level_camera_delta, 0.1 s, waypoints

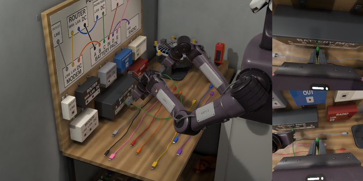R 113 910 1742, -52 82 23, 42 1 91, 10. L -41 1021 1632, -51 82 24, 42 0 91, 10. Base. Camera 1085, 0 50 86, 100 1 0

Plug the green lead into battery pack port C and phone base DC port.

R499500501500501500490 L490500503501498500490 B500500500
